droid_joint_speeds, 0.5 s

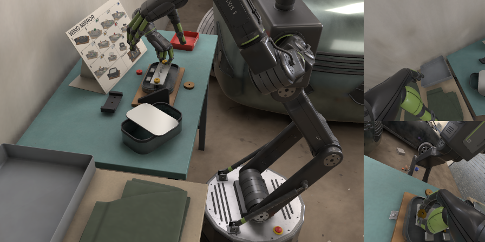R joints 91 51 -110 78 -54 91 56, 417 -307 894, -1 -1 -100, -82 57 0, 17, tips 15 31 124, 24 63 125, 6 62 124, -10 43 56, -22 42 51. L joints 126 55 -68 75 84 -110 19, 459 381 1353, 0 0 -100, -100 0 0, 96, tips 15 12 123, 21 -106 124, 4 -106 125, -13 -107 122, -28 -104 102. Torso joints 429. Base. Camera 480 1217 1791, -7 -77 -63, -100 9 1

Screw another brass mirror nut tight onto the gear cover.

[-0.01, 0.05, 0.01, 0.02, 0.04, -0.07, 0.12, 0.98, 0.001, 0.015, -0.008, -0.001, -0.009, -0.003, -0.001, -0.005, -0.001, 0.000, 0.000, 0.000, 0.000, 0.000, 0.000, 0.00, 0.00, 0.00, 0.00, 0.00, 0.00, 0.00, 0.00, 0.000, 0.000, 0.000, 0.000, 0.000, 0.000, 0.000, 0.000, 0.000, 0.000, 0.000, 0.000, 0.000, 0.000, 0.000, 0.000, 0.000, 0.000, 0.000]
